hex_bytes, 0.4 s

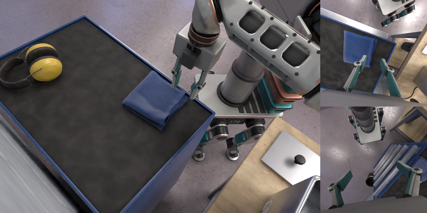R 219 413 776, 0 100 0, 5 0 -100, 144. L 120 501 401, -2 100 2, 82 2 -57, 50. Camera 1596, 8 83 55, 100 -10 0

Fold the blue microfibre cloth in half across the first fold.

8007FF8008008008000027AF7D8B49A607FF7FFC2E
